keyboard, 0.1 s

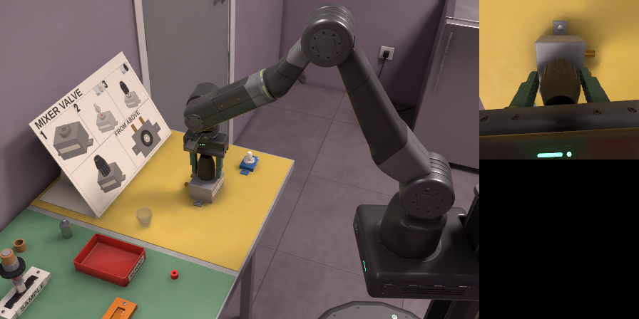R -69 888 1066, 0 100 0, -96 0 27, 58. Camera 965, 1 62 78, 100 -2 0

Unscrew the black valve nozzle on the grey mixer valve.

> e2 x40
